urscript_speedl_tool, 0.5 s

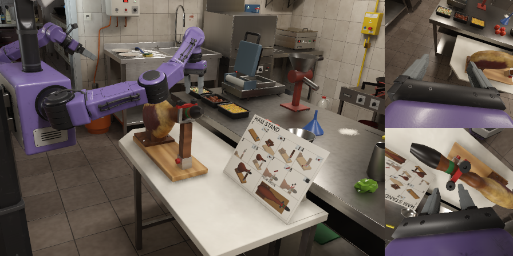R 25 388 1357, 6 100 -1, -94 6 33, 44. L -516 339 1755, 66 58 49, 60 0 -80, 94. Base. Camera 774, 2 38 93, 100 -4 0

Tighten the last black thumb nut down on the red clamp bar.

speedl(in_tool([0.092, 0.011, -0.043, 0.54, 0.00, -1.35]), a=5) # right
rq_move(136) # right
speedl(in_tool([0.000, 0.000, 0.000, 0.00, 0.00, 0.00]), a=5) # left
rq_move(1) # left
set_base([0.000, 0.000, 0.000])
